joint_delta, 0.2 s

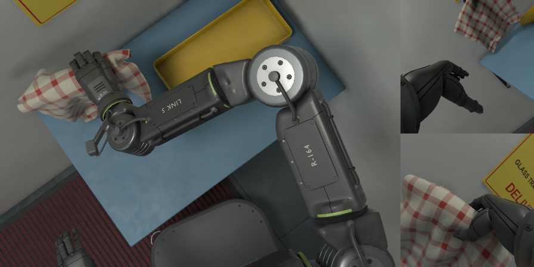R joints 97 8 -118 101 19 -70 112, 576 74 264, 49 9 -87, 85 17 50, 49, tips 17 8 104, 18 70 105, 3 68 105, -10 65 102, -24 65 92. L joints -36 65 -43 136 -62 -68 104, 268 253 91, 45 8 -89, -89 -8 -46, 74, tips 13 5 105, 18 -80 107, 3 -83 105, -11 -83 102, -23 -82 89. Torso joints 872. Base. Camera 257 -40 1296, 12 -4 -99, -40 -92 -1

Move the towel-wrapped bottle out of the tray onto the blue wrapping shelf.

R501501501503501499500486t501544485i500475495m501487497r500495499l500498500 L500500500500499500500501t500500500i499496499m500500500r500501500l500500500
